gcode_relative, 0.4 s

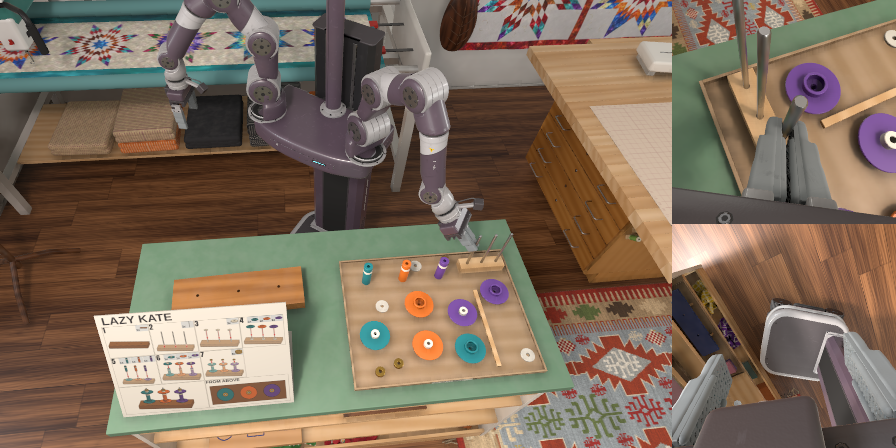R 204 -417 1031, 0 0 -100, -93 -38 0, 94. L 174 603 976, -3 70 -71, 100 5 0, 6. Base. Camera 993 588 2021, -53 -28 -80, -50 87 2

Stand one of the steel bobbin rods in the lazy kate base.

T1 G91 G1 X-0.3 Y-0.3 Z-0.1
T2 G91 G1 X11.6 Y-7.4 Z51.0 A0.3 B-0.3 C-1.5 S0.0
